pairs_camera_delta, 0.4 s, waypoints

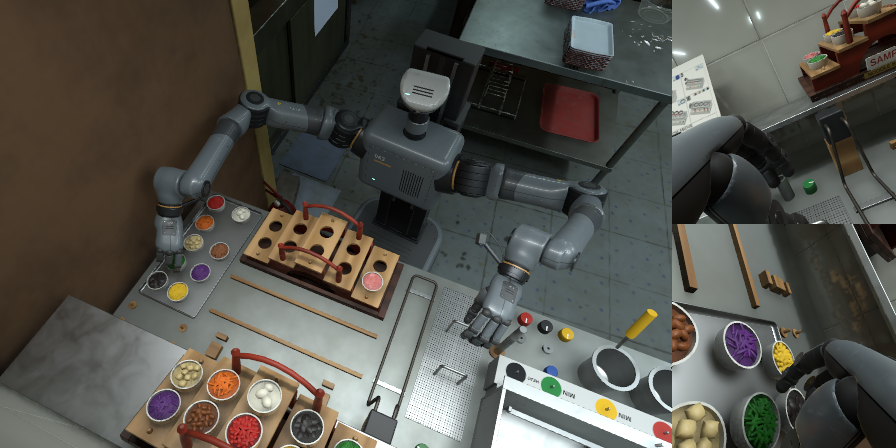R -452 92 1158, -35 60 72, 20 80 -56, 39, tips 16 8 124, 27 83 125, 6 44 74, -13 40 67. L 294 226 923, -40 72 56, 24 -51 83, 36, tips 17 -20 124, 26 -73 125, 6 -73 125, -15 -73 121. Base. Camera 1869, 3 -55 -84

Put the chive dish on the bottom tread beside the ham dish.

R: position x=-2 y=+12 z=+18 rotation rx=-0.1 ry=+0.4 rz=+0.2 grip=-4 thumb thumb_x=+0 thumb_y=+0 thumb_z=+0 index index_x=+0 index_y=-4 index_z=+0 middle middle_x=+0 middle_y=+0 middle_z=+0 ring ring_x=+0 ring_y=+0 ring_z=+0 | L: position x=+0 y=+0 z=+0 grip=+1 thumb thumb_x=+0 thumb_y=+0 thumb_z=+0 index index_x=+0 index_y=-1 index_z=+0 middle middle_x=+0 middle_y=+0 middle_z=+0 ring ring_x=+0 ring_y=+0 ring_z=+0
